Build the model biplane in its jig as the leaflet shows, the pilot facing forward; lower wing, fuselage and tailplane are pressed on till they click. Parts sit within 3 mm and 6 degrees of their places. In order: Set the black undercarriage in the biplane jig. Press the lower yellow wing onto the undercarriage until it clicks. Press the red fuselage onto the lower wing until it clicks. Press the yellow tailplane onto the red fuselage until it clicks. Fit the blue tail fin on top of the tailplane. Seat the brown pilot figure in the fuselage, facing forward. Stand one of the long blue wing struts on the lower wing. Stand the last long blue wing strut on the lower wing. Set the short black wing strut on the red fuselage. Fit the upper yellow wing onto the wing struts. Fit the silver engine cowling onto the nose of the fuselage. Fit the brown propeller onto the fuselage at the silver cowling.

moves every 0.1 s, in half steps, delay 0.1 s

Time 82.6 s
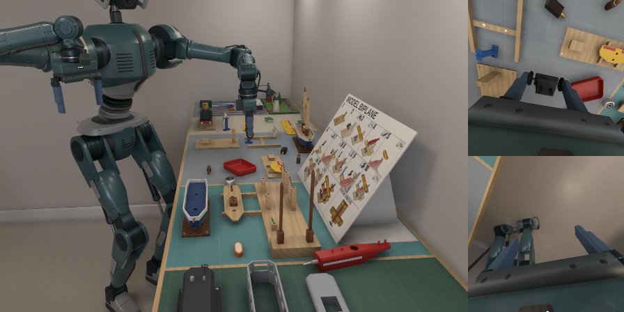C520 R392563522500600500440500420110e318522521 L512604596502600500506500400066e509544670

L414498568
L412504567500502503500
L412508567e492504546
L414518565e492504539
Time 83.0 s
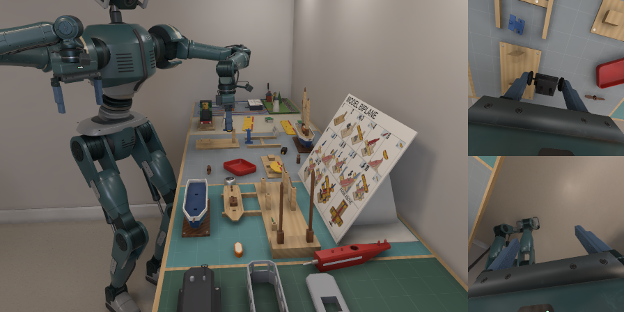C520 R392563522500600500440500420110e318521521 L491603612501600499504499400066e508545686

L419530562
L432544552501502502500
L449550539
L470544520
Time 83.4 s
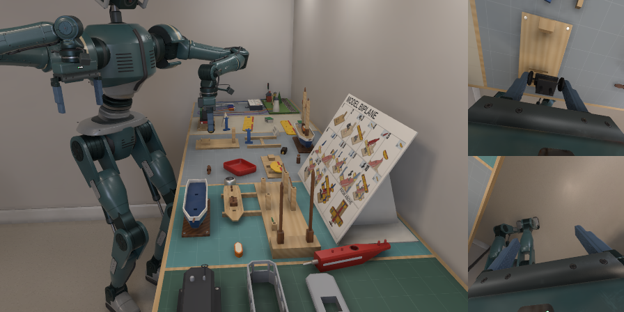C520 R392563522500600500440500420110e318521521 L475611624500600500504500400066e506549692

L487532510
L497518502
hold
hold
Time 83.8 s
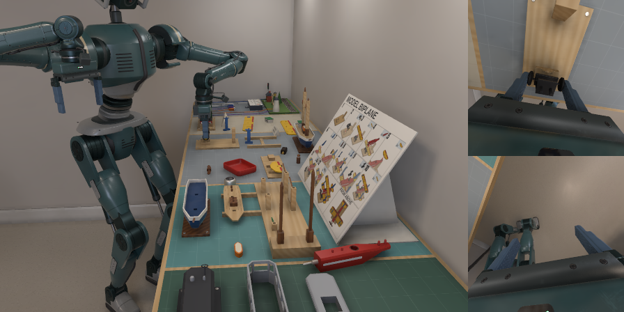C520 R392563522500600500440500420110e318521521 L472616626500600500504500400066e506552692

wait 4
L500500500500498500500
L496500501500496500500
L494502499500496500500
L497508500
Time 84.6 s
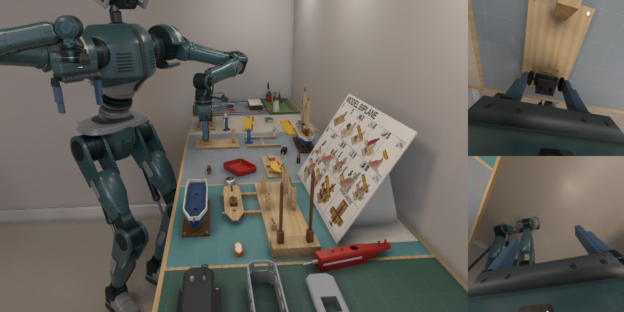C520 R392563522500600500440500420110e318521521 L471616626500600500506500400066e506552692

L500510500
L500508500
L500508500
L500508500
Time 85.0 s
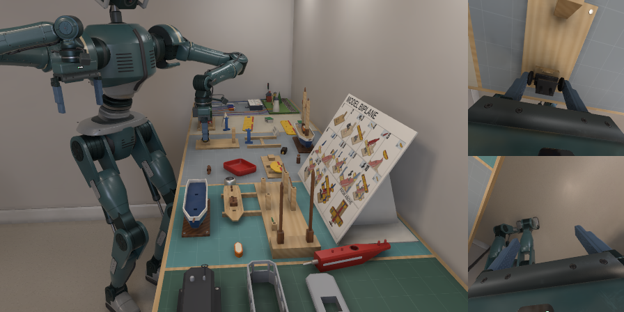C520 R392563522500600500440500420110e318521521 L471618626500600500506500400066e505553692

L500508500
L500508500
L500510500
L500510500
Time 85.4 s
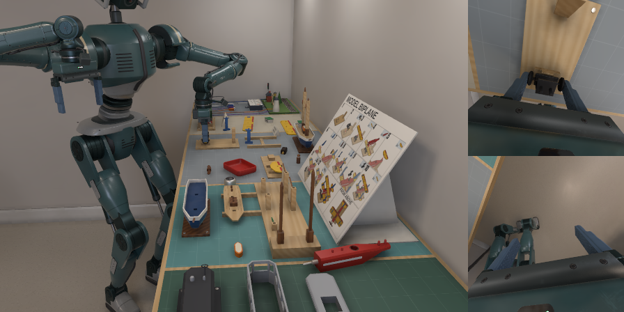C520 R392563522500600500440500420110e318521521 L471620626500600500506500400066e505554692

L500508500
L500504500
L500502500
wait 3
L500502500500500500513
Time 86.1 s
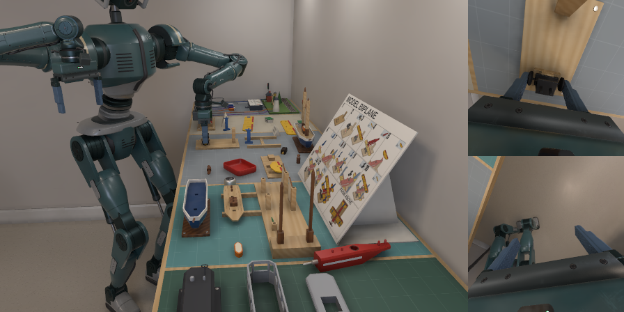C520 R392563522500600500440500420110e318521521 L471621626500600500506500400066e505554691

hold
L500502500
hold
hold
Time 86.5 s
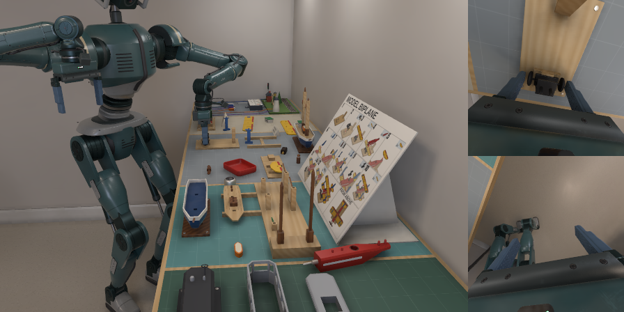C520 R392563522500600500440500420110e318521521 L471622626500600500506500400079e505555691

hold
L500484500
L500466500
L500444500e510470503
L504430502500498500479e509464506
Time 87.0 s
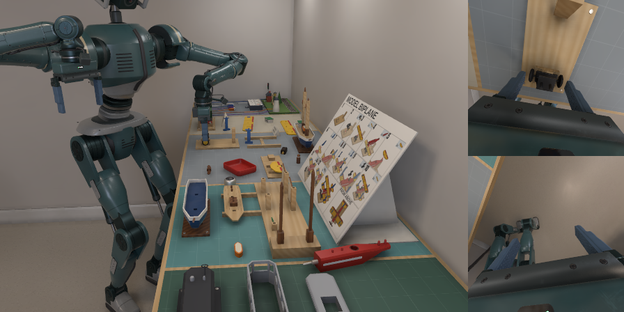C520 R392563522500600500440500420110e318521521 L471615626500600500506500400079e506551692

L520436513500490500500e503462528
L539454528500480500500
L564468544500468500500
L582478555501460502500
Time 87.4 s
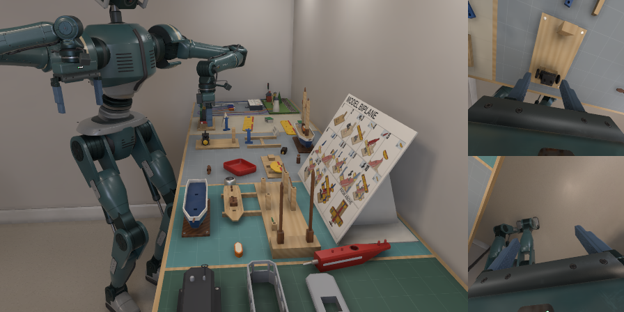C520 R392563522500600500440500420110e318521521 L479603632501600500520500402058e504543702

L590484559501456502500
L593490560500456500500
L593494560500456500500
L592498561500456500500
